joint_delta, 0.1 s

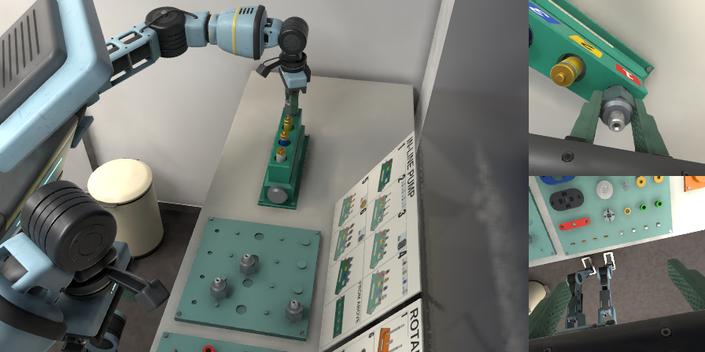R joints 151 52 -87 103 -61 114 -123, 423 -280 378, 0 0 -100, 0 -100 0, 110. L joints 126 63 -101 63 95 -89 -159, 545 570 133, 0 0 -100, -37 93 0, 33. Torso joints 405. Base. Camera 675 -589 982, -13 71 -69, 99 17 -1

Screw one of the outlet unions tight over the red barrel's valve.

L502500497503491499503513 B500500500
